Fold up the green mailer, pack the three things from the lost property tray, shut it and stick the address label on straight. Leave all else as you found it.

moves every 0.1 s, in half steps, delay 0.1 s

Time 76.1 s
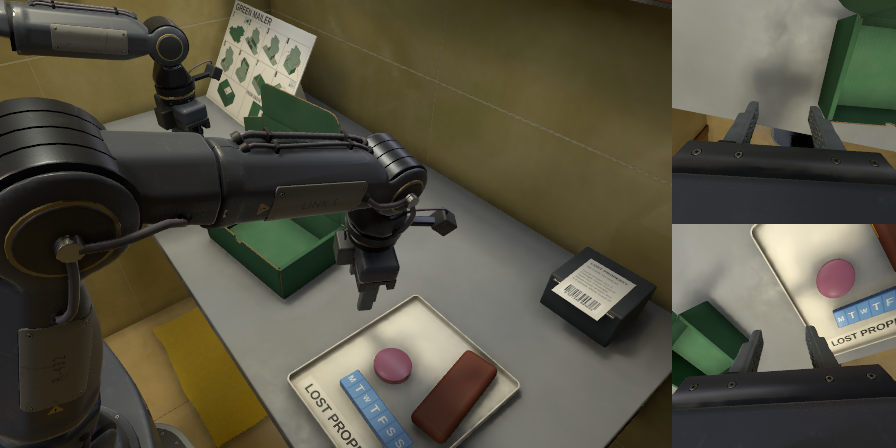C540 R508624361492598517511518402051e455540307 L427621446500600500571500430060e361542407

R510500437488560501500
R508500437488560501500
R508498439488560501500
R508500439488562501500
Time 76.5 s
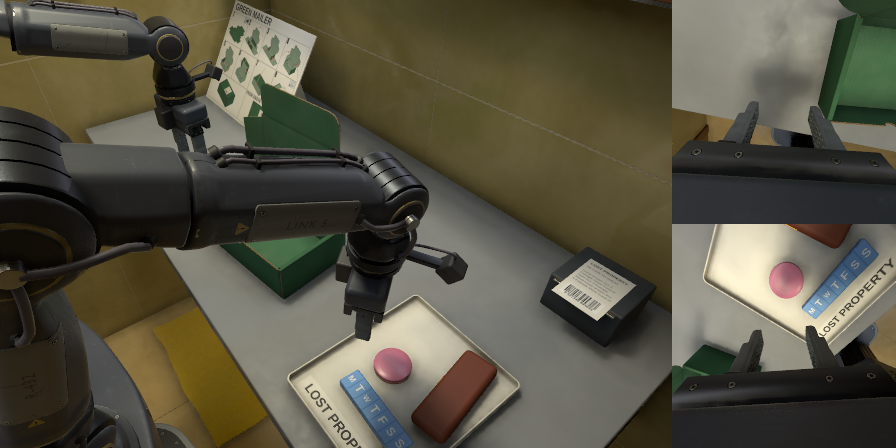C540 R510625348497599511467510406051e451538301 L427621446500600500571500430060e361542407

R507502443490560501500
R505508447490560501500
R505512451490556501500
R504520457490548501500
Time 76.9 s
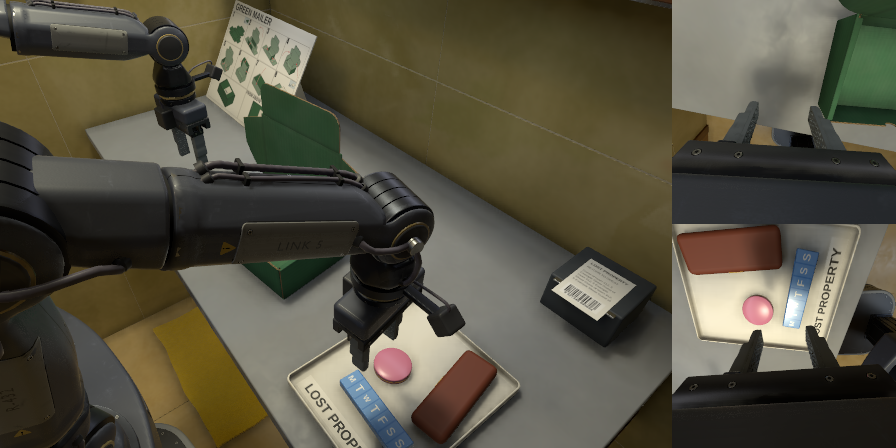C540 R512626336500600504429503429051e449537298 L427621446500600500571500430060e361542407

R503534464492536501500
R503556472
R500558480
R499536488
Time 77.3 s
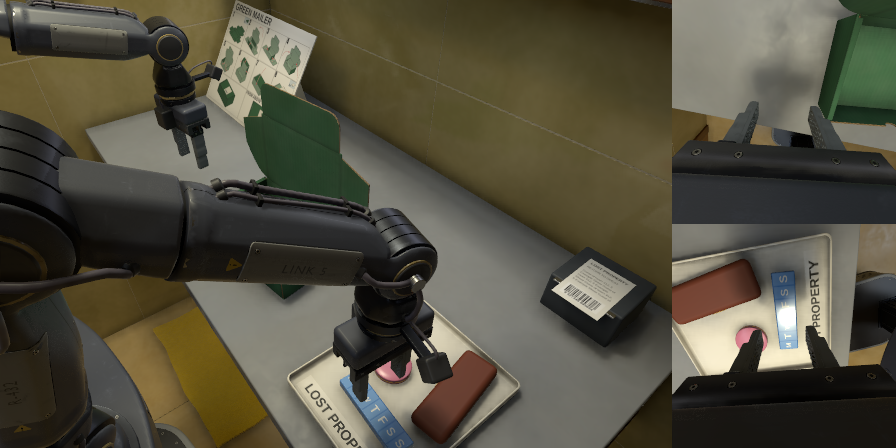C540 R513635329500600500416500446051e450538300 L427621446500600500571500430060e361542407

R500510496500500498500
R498498500
hold
hold
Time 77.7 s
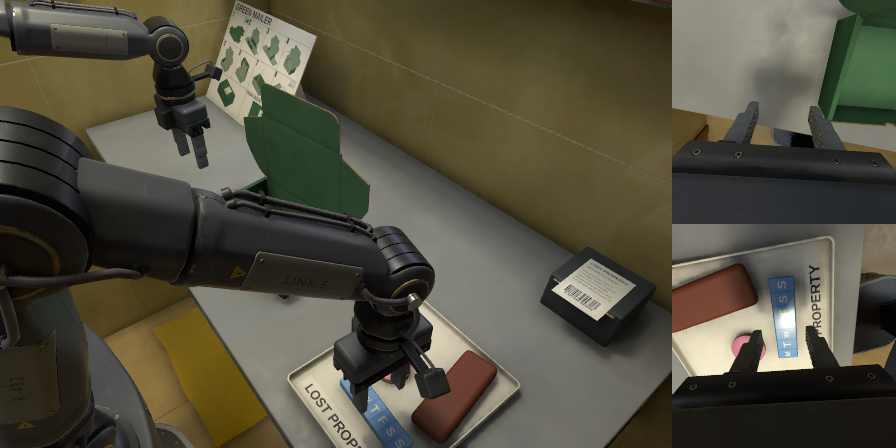C540 R513638328500600500416500446051e452538302 L427621446500600500571500430060e361542407

hold
hold
R496498498
L496500498
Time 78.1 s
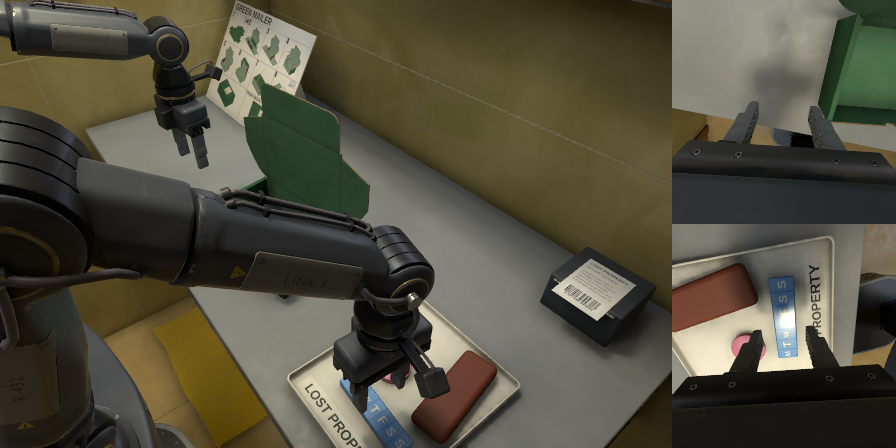C540 R513638328500600500416500446051e452538302 L427621446500600500571500430060e361542407

hold
R498498500
hold
hold
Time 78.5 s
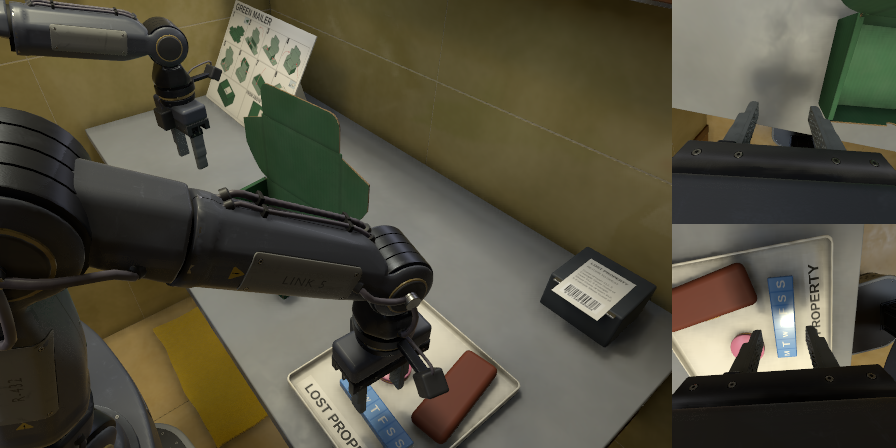C540 R513638328500600500416500446051e451538301 L426621446500600500571500430060e361541407

R496522498
R494554501
R496564500
R498552500500500500497
